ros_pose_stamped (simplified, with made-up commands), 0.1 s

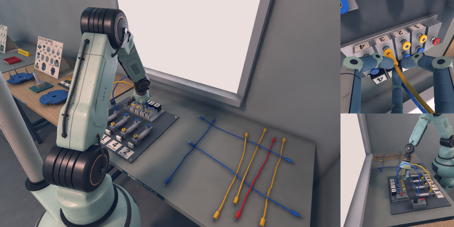R 506 274 95, 32 36 -88, 57 67 48, 14, tips 0 -15 133, 13 7 133, -13 7 133. Base. Camera -120 -369 693, 65 46 -60, 57 -82 -1
pose: {position: {x: 0.5055, y: 0.2744, z: 0.0950}, orientation: {x: 0.336, y: 0.909, z: 0.232, w: 0.088}}
gripper: {position: 0.0144}
thumb: {thumb_x: 0.0000, thumb_y: -0.0149, thumb_z: 0.1329}
index: {index_x: 0.0135, index_y: 0.0075, index_z: 0.1331}
middle: {middle_x: -0.0134, middle_y: 0.0073, middle_z: 0.1328}
base: {forward: 0.0000, left: 0.0000, turn_left: 0.000}

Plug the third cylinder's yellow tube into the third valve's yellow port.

pose: {position: {x: 0.5062, y: 0.2750, z: 0.0986}, orientation: {x: 0.336, y: 0.908, z: 0.232, w: 0.088}}
gripper: {position: 0.0061}
thumb: {thumb_x: 0.0000, thumb_y: -0.0135, thumb_z: 0.1329}
index: {index_x: 0.0085, index_y: 0.0045, index_z: 0.1326}
middle: {middle_x: -0.0085, middle_y: 0.0054, middle_z: 0.1328}
base: {forward: 0.0000, left: -0.0002, turn_left: 0.000}
